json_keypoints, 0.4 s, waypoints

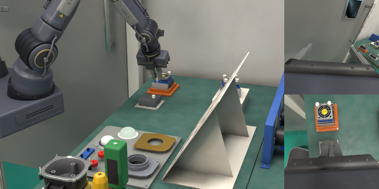R 469 -371 904, 41 15 -90, 34 -94 0, 12. L 252 287 1118, 94 -28 -19, -27 -96 9, 110. Base. Camera -812 -1452 1532, 68 62 -39, 66 -75 -2
{"right": {"points": [419.9, -388.8, 1011.5, 463.8, -356.3, 903.5, 474.6, -386.0, 903.6]}, "left": {"points": [139.8, 321.2, 1141.0, 234.8, 224.8, 1124.0, 270.1, 349.3, 1111.9]}, "base": [0.0, 0.0, 0.000]}

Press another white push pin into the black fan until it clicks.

{"right": {"points": [478.5, -334.8, 1034.3, 524.2, -307.8, 926.2, 531.0, -326.6, 926.2]}, "left": {"points": [140.1, 321.5, 1140.8, 235.1, 225.0, 1123.9, 270.5, 349.5, 1111.7]}, "base": [-0.1, 0.0, 0.000]}
